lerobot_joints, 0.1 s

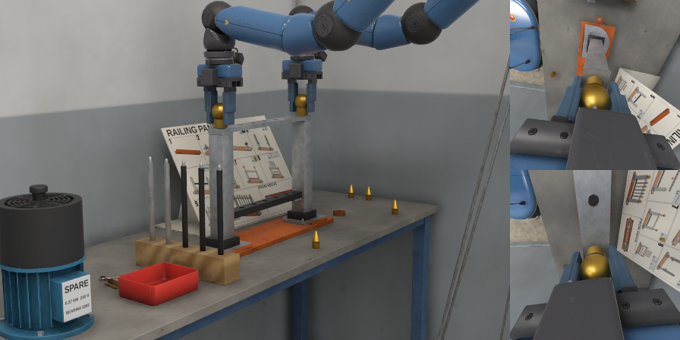R joints -5 42 57 0 -99 -94, 668 -162 313, 0 0 -100, 99 16 0, 39. L joints -4 40 61 0 -100 94, 662 178 311, 1 -1 -100, 100 0 1, 39. Torso joints 822. Base. Camera -434 1479 483, 60 -78 -17, -79 -61 -1
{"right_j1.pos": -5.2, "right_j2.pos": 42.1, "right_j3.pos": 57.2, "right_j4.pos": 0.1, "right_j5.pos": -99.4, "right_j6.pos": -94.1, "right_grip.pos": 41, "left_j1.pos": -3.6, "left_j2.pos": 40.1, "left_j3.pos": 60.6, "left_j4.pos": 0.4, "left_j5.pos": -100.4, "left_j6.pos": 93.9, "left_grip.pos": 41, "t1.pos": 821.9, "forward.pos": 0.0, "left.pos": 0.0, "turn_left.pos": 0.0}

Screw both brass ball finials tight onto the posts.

{"right_j1.pos": -5.2, "right_j2.pos": 41.9, "right_j3.pos": 57.6, "right_j4.pos": 0.2, "right_j5.pos": -99.5, "right_j6.pos": -66.8, "right_grip.pos": 31, "left_j1.pos": -3.6, "left_j2.pos": 40.2, "left_j3.pos": 60.7, "left_j4.pos": 0.5, "left_j5.pos": -100.7, "left_j6.pos": 66.9, "left_grip.pos": 31, "t1.pos": 821.9, "forward.pos": 0.0, "left.pos": -0.1, "turn_left.pos": 0.0}
